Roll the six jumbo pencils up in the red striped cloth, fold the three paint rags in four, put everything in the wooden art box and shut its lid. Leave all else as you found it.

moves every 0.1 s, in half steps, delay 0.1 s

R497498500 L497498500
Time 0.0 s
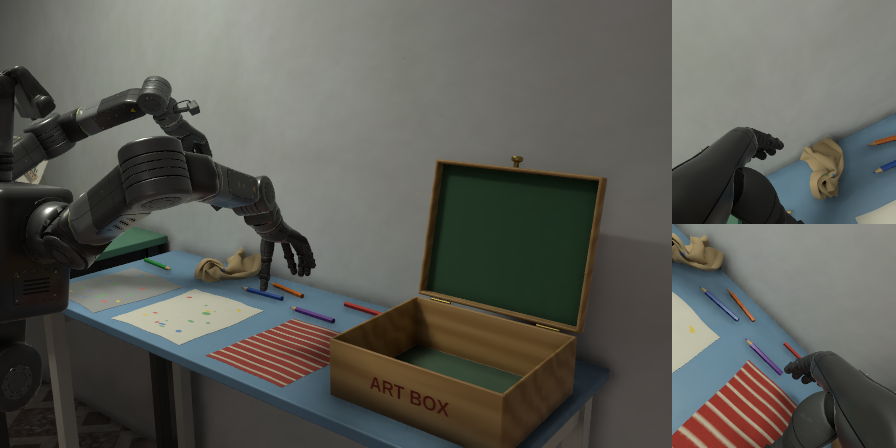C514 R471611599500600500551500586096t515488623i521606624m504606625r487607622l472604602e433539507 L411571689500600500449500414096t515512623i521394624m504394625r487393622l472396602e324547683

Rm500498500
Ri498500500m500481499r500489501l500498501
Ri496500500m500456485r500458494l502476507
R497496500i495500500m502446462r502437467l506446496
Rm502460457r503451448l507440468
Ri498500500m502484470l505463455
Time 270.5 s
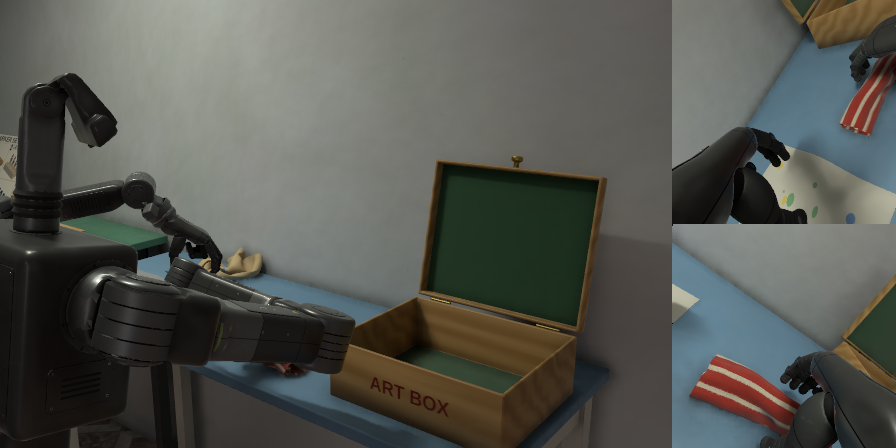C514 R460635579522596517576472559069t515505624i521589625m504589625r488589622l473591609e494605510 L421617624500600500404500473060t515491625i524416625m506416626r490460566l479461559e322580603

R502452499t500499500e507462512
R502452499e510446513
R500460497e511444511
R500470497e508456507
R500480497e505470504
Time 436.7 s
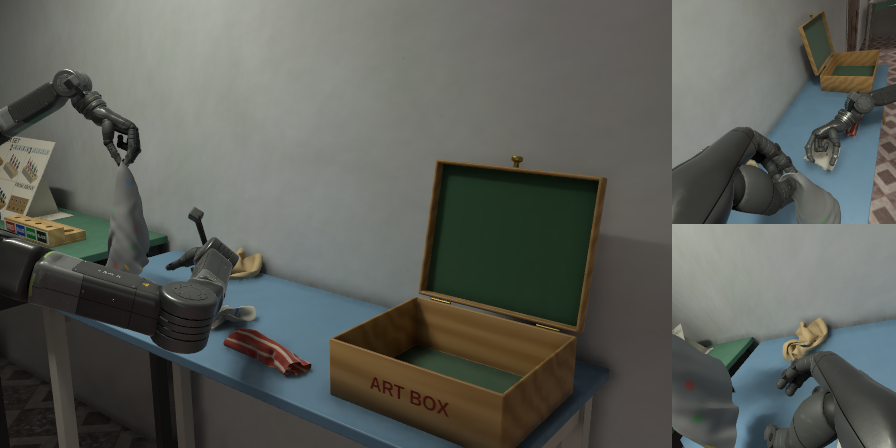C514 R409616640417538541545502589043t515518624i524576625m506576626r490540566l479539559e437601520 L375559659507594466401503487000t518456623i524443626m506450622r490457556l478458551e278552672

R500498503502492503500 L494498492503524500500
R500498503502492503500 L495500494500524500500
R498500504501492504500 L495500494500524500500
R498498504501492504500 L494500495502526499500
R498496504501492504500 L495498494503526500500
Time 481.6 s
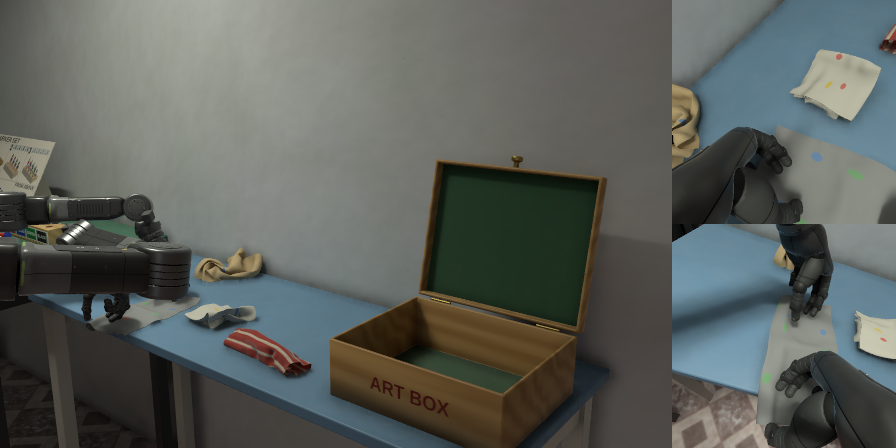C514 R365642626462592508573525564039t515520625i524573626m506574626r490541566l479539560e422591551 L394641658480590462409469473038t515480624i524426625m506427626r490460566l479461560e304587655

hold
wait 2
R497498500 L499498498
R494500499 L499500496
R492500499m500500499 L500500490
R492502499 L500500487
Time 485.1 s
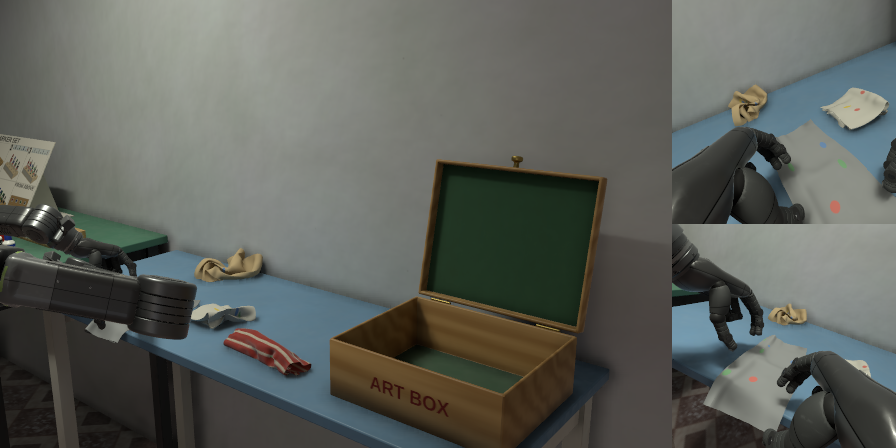C514 R378636611480588544556473579052t515514625i524580626m506580626r490541566l479539560e430595514 L369631646538590480429514431049t515485624i524421625m506421625r490460566l479461560e258592664

R491510489519500482500t500498500i500502500 L471506467520498480500m500499500
R490510487519500482500m500502500 L473508462522500480500t501502500i500498500m500498500
R490512487521500484500 L475510461524500482500m500499500e481538485
R490512487521500484500t500498500i500502500m500502500 L475510461524500482500i500498500m500498500e482538484
R491512489521500484500 L475510461522500480500t500501500m500499500e482542481
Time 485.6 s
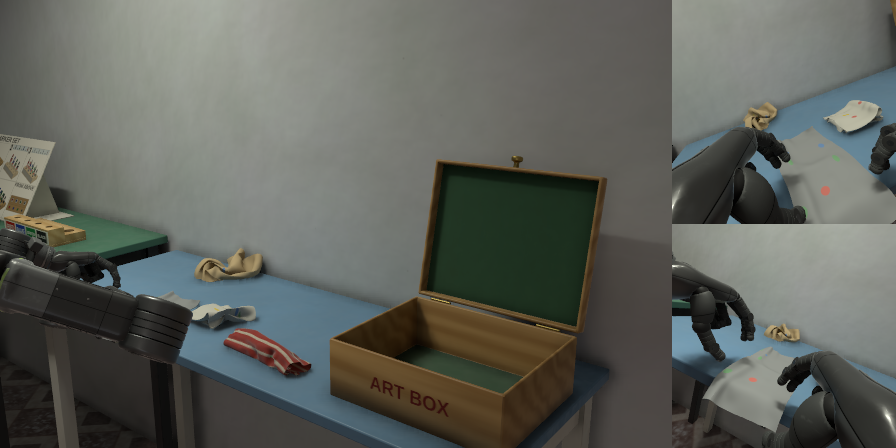C514 R376639608492581558550453572056t515511625i524582626m506582626r490541566l479539560e428603511 L363633638553585496436537433054t515488624i524419625m506418625r490460566l479461560e251601661

R490512487521500484500 L474512460522500480500t500502500i500498500m500498500e481548479
R491510489521500481500m500501500 L475510461522500480500m500499500
R489512489521500481500 L475510461525500480500t500502500m500498500
R489512489521500484500 L476510463525500480500i500499500m500499500
R489512489521500484500 L479514466524500479500
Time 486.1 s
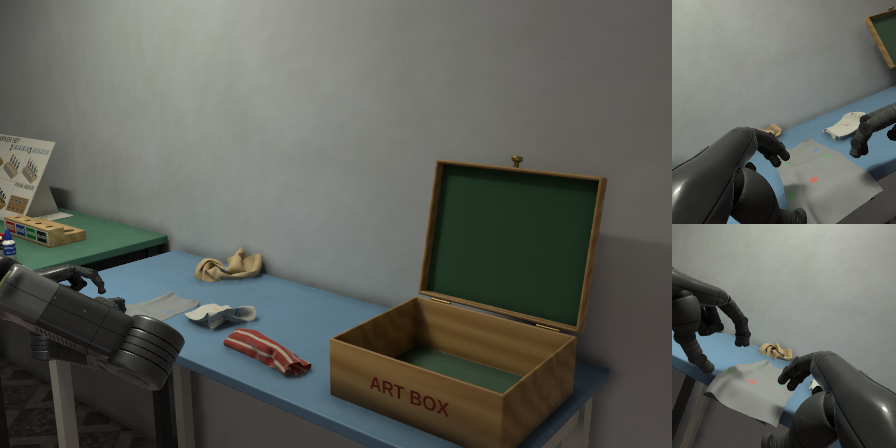C514 R374642606504568573541432561059t515510625i524584626m506584626r490541566l479539560e423613507 L356635629568573514445562444059t515490624i524416625m506416625r490460566l479461560e245615654

R487512490521500484500e486526501 L483518468522502480500
R487512490519500482500 L486524473522500480500
R488512491521500484500 L489526476524500482500e497534477
R488514491521500484500 L492528476522500480500e500532477
R488514491521500484500 L492528476524500479500e503530478
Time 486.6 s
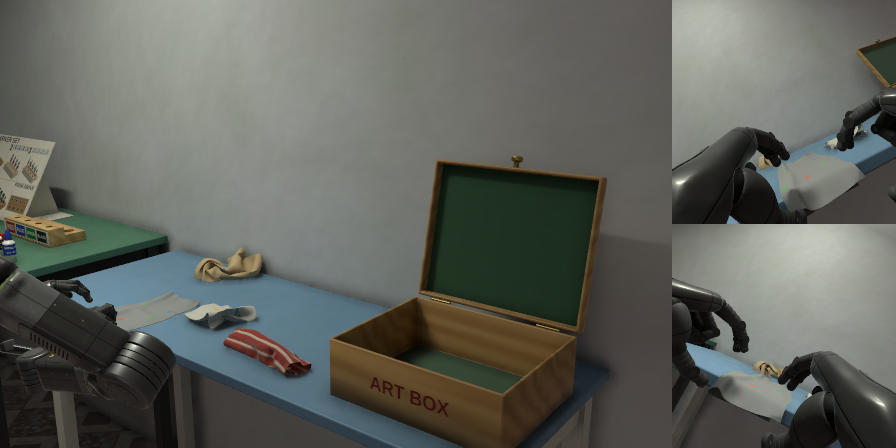C514 R372645604512553584530418548059t515510625i524584626m506584626r490541566l479539560e420620507 L353640622578556527457580459060t515491624i524416625m506416625r490460566l479461560e243624648

R488514491519500482500 L492530476522500480500
R490514490518500484500 L491528479522500483500
R489512493517500486500 L494524482519502485500
R492508496513500490500 L495518486516500488500
R495504496509500493500 L495512491510500490500
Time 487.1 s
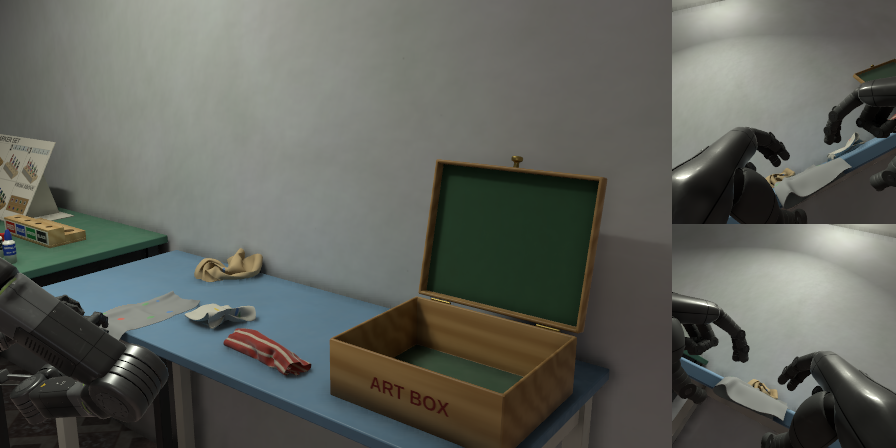C514 R370648602518537591519408534059t515510625i524584626m506584626r490541566l479539560e416625508 L351647617586538535470592475060t515491624i524416625m506416625r490460566l479461560e244630642

L498506494
R498500497
hold
hold
hold
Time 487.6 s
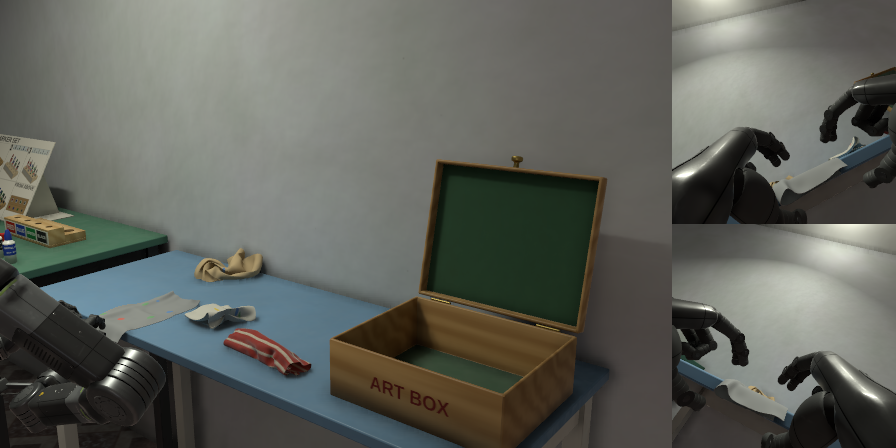C514 R369648601519534592517406531059t515510625i524584626m506584626r490541566l479539560e416626508 L351648616587534536473594477060t515491624i524416625m506416625r490460566l479461560e245631642

hold
hold
R501500502 L500500503
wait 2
R500498500
hold
R500498500
R500498503 L501498502
R500498510 L503500508
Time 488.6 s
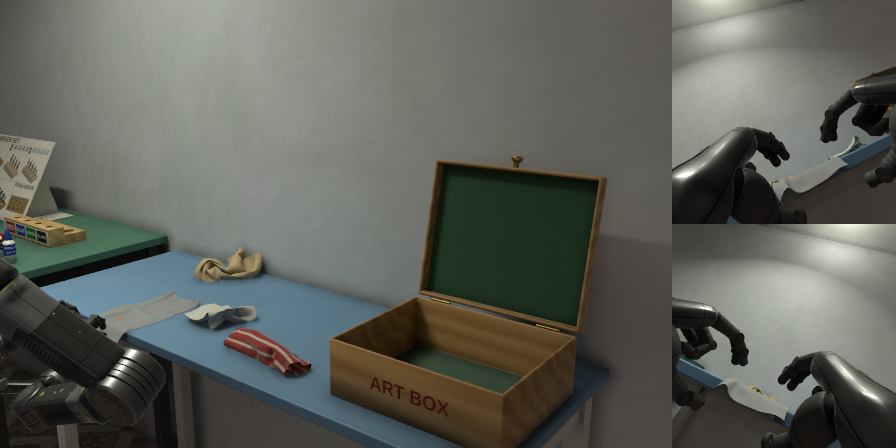C514 R369648602519534592517406531059t515510625i524584626m506584626r490541566l479539560e416626508 L351648617587534536473594477060t515491624i524416625m506416625r490460566l479461560e245631642

R502500519 L507500515503500500500
R507500528 L513502523
R509500534 L517502528
R511500534e502498526 L519500528
R516500531e506494524 L518498526
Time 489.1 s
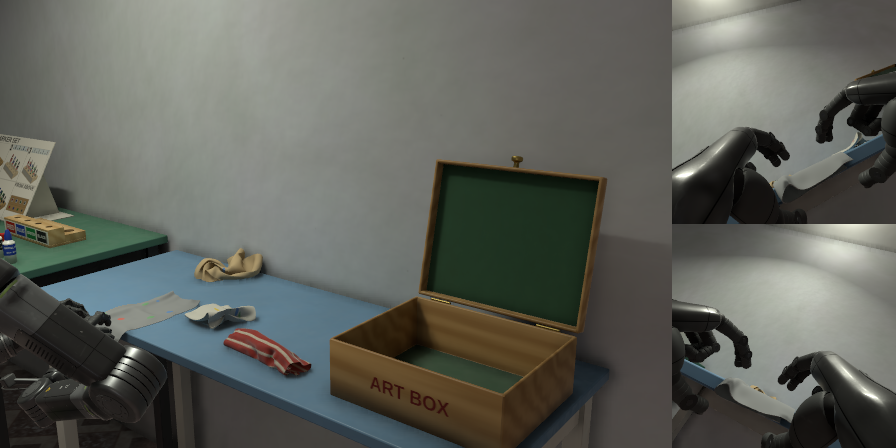C514 R371649608519534592516406531059t515510625i524584626m506584626r490541566l479539560e415626511 L354649622587534537473594478060t515491624i524416625m506416625r490460566l479461560e246630643

R519498528 L520498525
R521498527 L520498525
R518498524 L519498521
R516498518 L514498517e513494507
R513498513 L510498513
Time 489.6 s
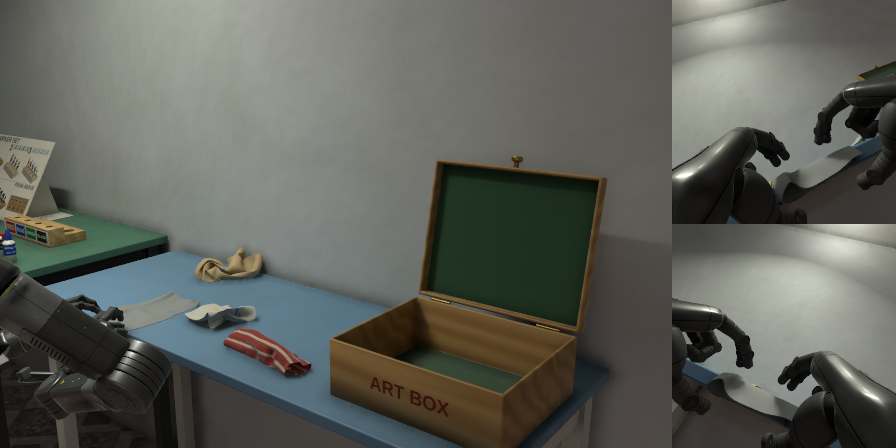C514 R376649615519534592517406531059t515510625i524584626m506584626r490541566l479539560e417625516 L359649628587534537473594479060t515491624i524416625m506416625r490460566l479461560e249629645

R508498507t500501500m500499500 L506498508t500497500i500501500m500501500
R502496503t501508499i499497499m500496499r500500499l500500499 Lt500491499i500505500m500504499r500500499l500500499
R499496498t500504500i500496500m500495500r500499500l501500500 L499496498t500495500m500504500r500500501l501500500
R498496497t500502500i500499500m500498500l501500500 L498494497t500495500m500503500r499500500
R498496497t500507500i500496500m500496500r500500499l500500499 Lt500500501r500500501
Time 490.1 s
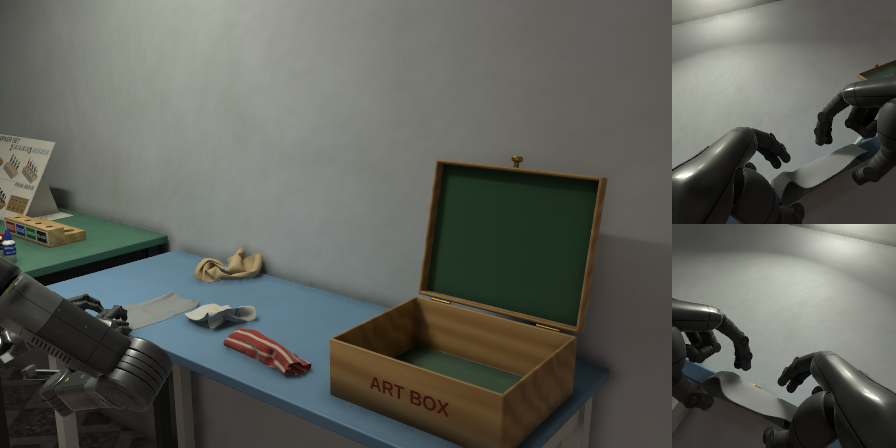C514 R377649616519534592517406531051t515514624i524581625m506580625r490540566l479539559e417624516 L360648630587534537473594478049t515484624i524420625m506420625r490460566l479461560e249628646

R498496497t500503500i500496500m500496500r500501500l500500501 L498496497
R498496497t500504500i500497500m500497500r500501500l500501500 L496496495t500494500i500504500m500503500r500500499l500500499
R498496497t499500500i500499500r500500501l500500501 Lt500499500i500501500m500501500r499500500l499500500
R498496497t500504500i500495500m500495500 L498496497t500496500i500505500m500505500r499500500l499500500
R498496497 L498496497t500496500i500504500m500505500r500500501l500500501
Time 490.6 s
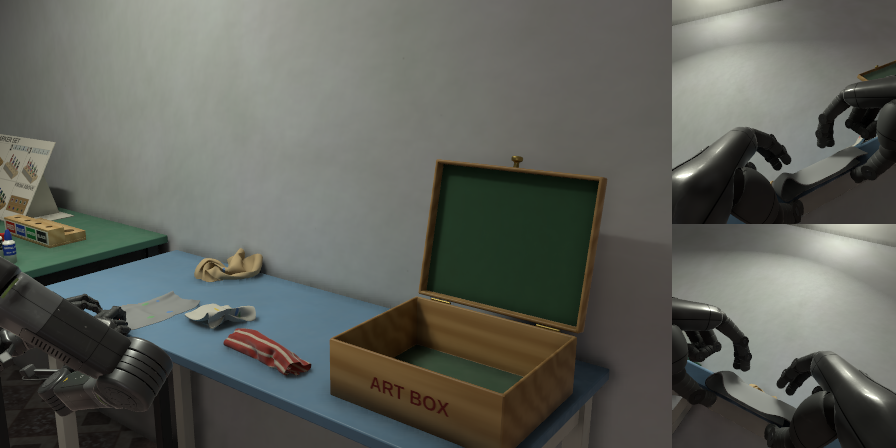C514 R376648616519534592517406531042t515519624i524576625m506576625r490541566l479539560e417624516 L360648629587534537473594478043t515481625i524423625m506422625r489460566l478461560e249628646

R498496497t500504500i500495500m500495500 L498496497i500505500m500505500l501500500
R498494497t500504500i500495500m500495500 L498496497t500496500i500504500m500505500
Rt500504500i500495500m500495500 L498494497t500496500i500504500m500505500
R498496497t500504500i500495500m500495500 Lt500496500i500504500m500505500
Rt500504500i500495500m500495500 L498496497t500495500i500504500m500505500
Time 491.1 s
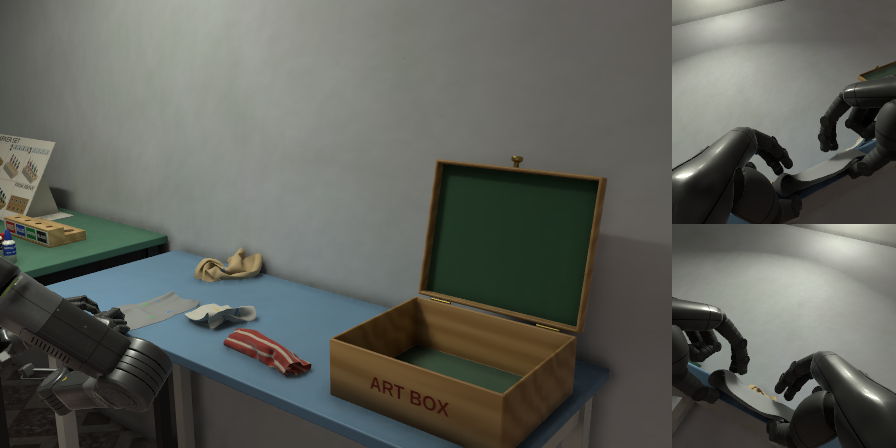C514 R376648615519534592517406531028t515525624i524568625m506568625r490540566l479539560e417624515 L359647628587534537473594478030t515475625i524430625m506430625r490460566l479461560e249628646

R496496498t500505500i500495500m500496500 L498496497t500495500i500504500m500505500
Rt500505500i500495500m500495500 Lt500495500i500504500m500505500
R498494497t500505500i500495500m500496500 L498496497t499495500i500504500m500505500
Rt500505500i500495500m500495500 L498496497t499495500i500504500m500505500
R498496497t500505500i500496500m500496500 Lt500495500i500504500m500505500
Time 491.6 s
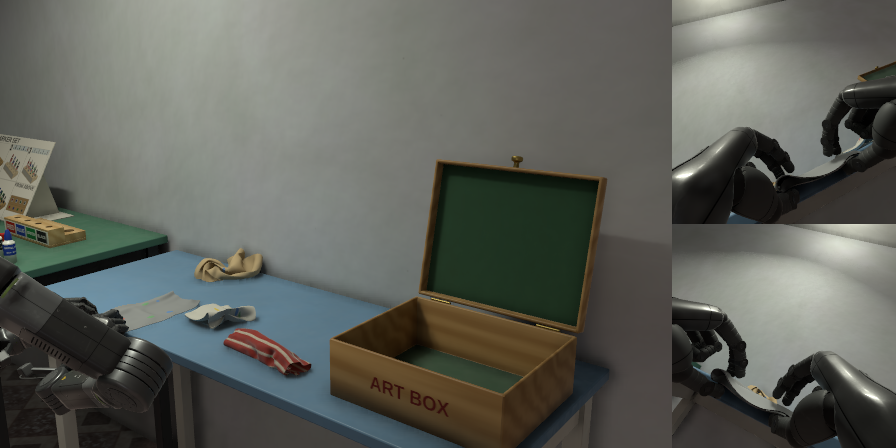C514 R376647615519534592517406531014t515532625i524561626m506561625r490540566l479539560e417624515 L359647628587534537473594478016t515468625i524436625m506438625r490460566l479461560e248628646

Rt500505500i500494500m500495500 L498496497t500495500i500504500m500505500
R498496497t500505500i500494500m500495500 L496494498t500495500i500505500m500505500
Rt500505500i500494500m500495500 Lt500495500i500505500m500505500
R499496498t500505500i500494500m500495500 Lt500494500i500505500m500506500
Rt500506500i500493499m500494500 Lt500493499i500505500m500506499
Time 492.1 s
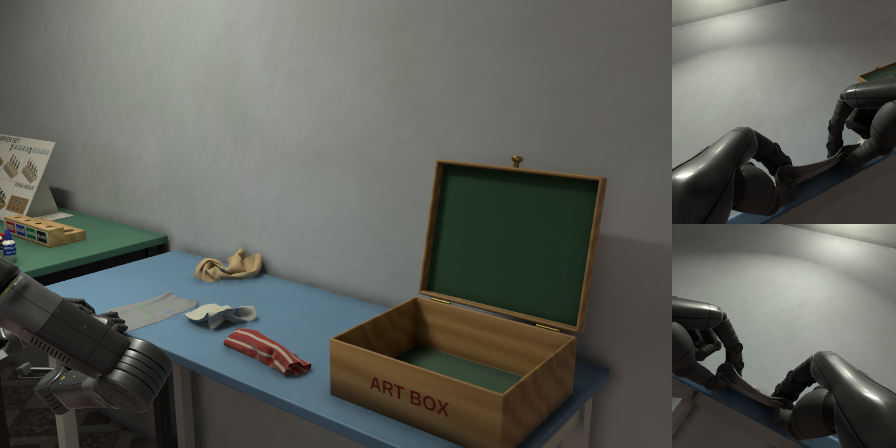C514 R375647615519534592517406531000t515538625i524553626m507554626r490540566l479539560e417624515 L359646628587534537473594478003t515462625i524443626m506445626r490460566l479461560e248628646

Rt500508499m500493499 Lt500492499i500506500m500507499
Rt500508498i498495499m499496498 Lt500493499i500506500m500507499
Rt501517494i497492497m499492495r500500498l500501498 Lt500497499i500507499m500503499
Rt502524490i495487495m498488493r500500497l501500497 Lt500490497i499505498m499506497r500500499
Rt503527489i496487495m499486493r500500497l501501497 Lt501481494i497508497m498510495r500500497l500500498
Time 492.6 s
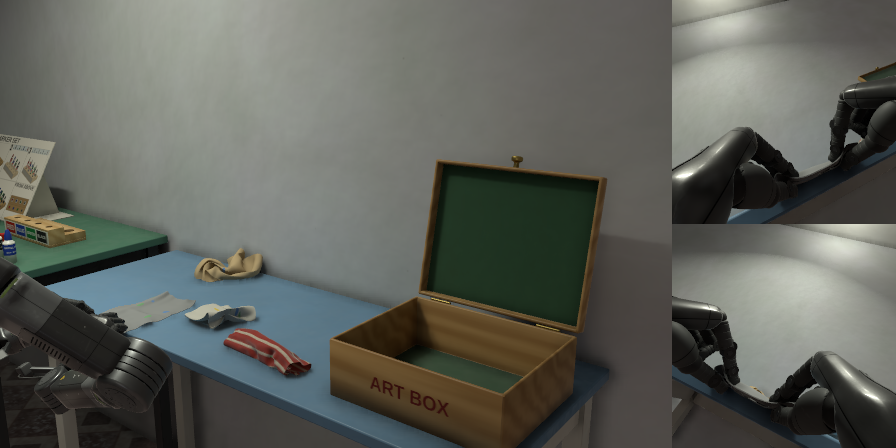C514 R375646615519534592517406531000t514539626i524549625m506552627r490540565l479539558e417624515 L359646628587534537473594479000t515462626i525450626m507448627r490460566l479461560e248628646

Rr500500497l501501497 Lt502472490i496510496m498514493l501500497
Rm498487493r500500497 Lt503471488i496510495m498514492r500500497
Rt502527489r500500497l500500498 Lr500500497l501499497
Rr500500497l500500498 Lr500500497
Rl500500498 Lt503471489r500500497l500500498
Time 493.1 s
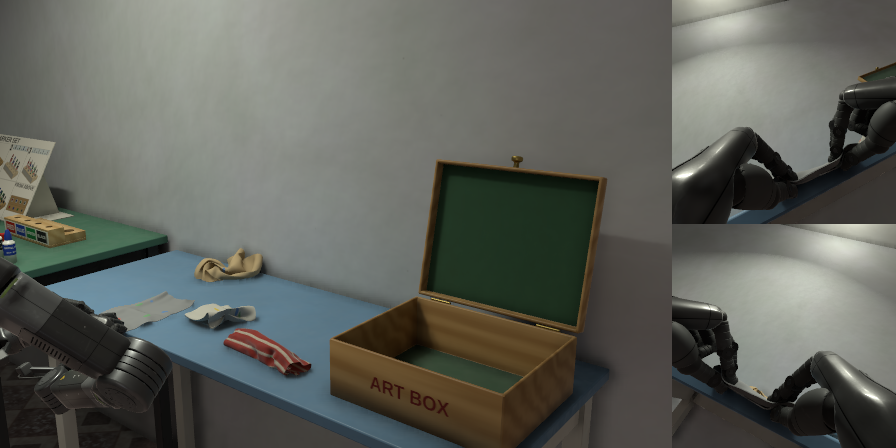C514 R375646615519534592517406531000t515539626i527548625m508552627r490540560l479540555e417624515 L359646628587534537473594478000t515462626i522450625m509449627r490460562l479460556e248628646

Rr500501497l500501498 Lr500500497l500500498
R502496499l500501498 L500496500498500501500l500500498
R500490500495500504500 L501490502495500504500r500499497l500499498
R501482502491500507500r499501499l500501499 L502482503491500507500l500499498
R502472503486500511500e516478498 L505474506486498511500
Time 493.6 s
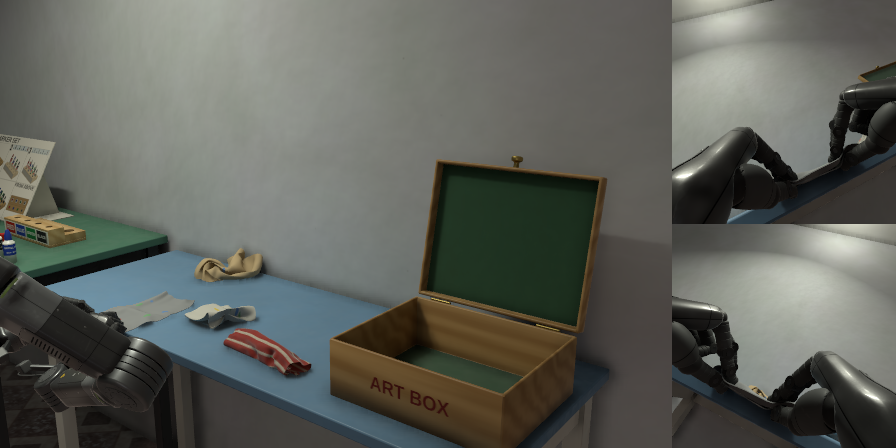C514 R375645615519536591518407533000t515539626i527548625m507552627r490541557l478541552e417624515 L359645628586536536471593476000t515462626i522450625m509449627r490459558l478460552e248627646

R505468504483500514500t503527489r500501499e519472498 L505470506483498514500r500499499l500499499
R505464504481500515500r500501499 L506466508483500514500
R505468506481500515500 L506468508483500514500r500498499
R508470507483500514500 L507470509481500515500e505474519
R508472507483500514500 L507474509482500516500e509472521
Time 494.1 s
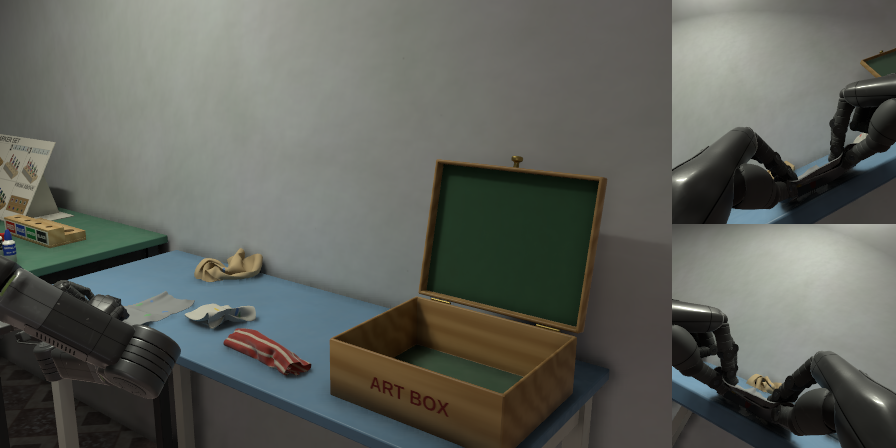C514 R377639616514551585529416546000t515539626i527548625m507552627r490543556l478542551e421618514 L360639630581550530461584463000t514462626i522450625m509449627r490458556l478458551e247623649

R509474508482500516500 L509476511482500516500
R509478511482500516500 L507478512482500516500
R510476513481500515500 L508476514481500515500
R509476511481500515500 L508476514481500515500
R510478510481500515500e515462513 L509478511481500515500
